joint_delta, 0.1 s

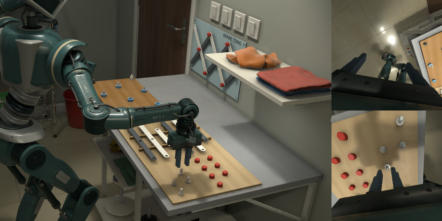R joints 117 123 -108 89 76 -94 83, 161 -675 56, 0 0 -100, -91 41 0, 24. L joints 116 81 -89 120 -72 111 -113, 331 358 253, 0 0 -100, 42 -91 0, 110. Torso joints 324. Base. Camera -916 -1443 862, 71 57 -42, 65 -76 7

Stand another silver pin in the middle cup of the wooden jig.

R500503489499499511500500 B500500500
